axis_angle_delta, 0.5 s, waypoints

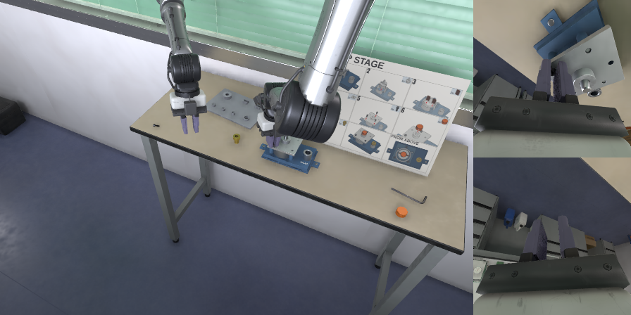R 163 -128 150, 20 18 -96, -84 54 -8, 20. L -21 42 70, 1 0 -100, -84 54 -1, 9. Base. Camera 624 460 798, -51 -45 -73, -66 75 0

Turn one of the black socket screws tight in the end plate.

right position: 0.0 0.0 0.0
left position: 0.0 0.0 0.0; rotation: 0.40 0.57 0.72 0.3; gripper: 2.4
